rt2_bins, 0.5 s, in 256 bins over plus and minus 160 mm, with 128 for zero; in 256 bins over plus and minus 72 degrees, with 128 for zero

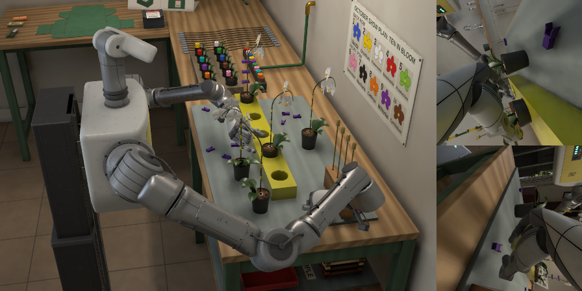R 637 -48 42, 15 69 -71, -98 21 0, 15, tips 16 29 122, 18 72 123, 7 47 81, -11 43 72. L 507 281 96, 79 -45 -42, 50 87 1, 56, tips 11 -2 134, 16 -100 136, 7 -47 80, -11 -44 71. Base. Camera 125 -1339 1163, 12 83 -54, 99 -16 -2

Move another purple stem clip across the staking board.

0 128 128 128 128 128 128 219 128 128 128 128 128 128 128 128 128 128 128 128 136 163 140 132 137 144 143 130 122 126 128 135 127 128 128 128 128 128 128 128 128 128
